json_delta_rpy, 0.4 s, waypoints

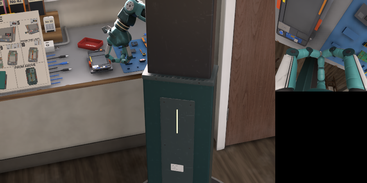R 171 302 35, 0 -1 -100, 48 -88 1, 8, tips 0 -12 136, 10 6 137, -10 6 137. Base. Camera -1395 -237 979, 80 24 -55, 26 -96 -5

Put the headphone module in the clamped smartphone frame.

{"arm": {"position": {"x": -22.9, "y": 45.0, "z": -1.8}, "rotation": {"roll": 0.4, "pitch": 0.3, "yaw": 0.0}, "grip": 0.00, "thumb": {"thumb_x": 0.0, "thumb_y": 4.9, "thumb_z": -3.1}, "index": {"index_x": -7.0, "index_y": -4.0, "index_z": -5.0}, "middle": {"middle_x": 7.0, "middle_y": -4.0, "middle_z": -5.0}}, "base": {"forward": -0.1, "left": 0.0, "turn_left": 0.0}}
